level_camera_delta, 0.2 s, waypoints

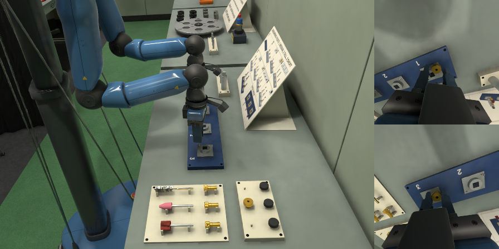R 5 636 841, 0 100 0, 19 0 98, 25. L 8 638 1102, 0 100 0, 56 0 83, 36. Base. Camera 707, -3 57 82, 100 5 0

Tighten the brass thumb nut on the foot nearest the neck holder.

R500504501500499500475 L500500500500500500500 B500500500
